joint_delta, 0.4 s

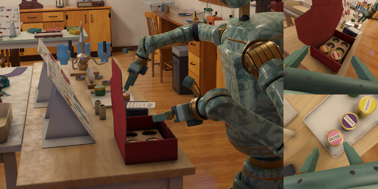R joints 94 78 -90 114 88 -84 -95, 517 -424 98, 41 -15 -90, -33 -94 0, 63. L joints -13 42 40 134 -97 80 -64, 390 294 184, 55 -75 -36, -81 -59 -1, 110. Torso joints 251. Base. Camera 513 1667 630, -2 -96 -27, -100 3 -3

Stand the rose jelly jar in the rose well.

R495509503483499512484500
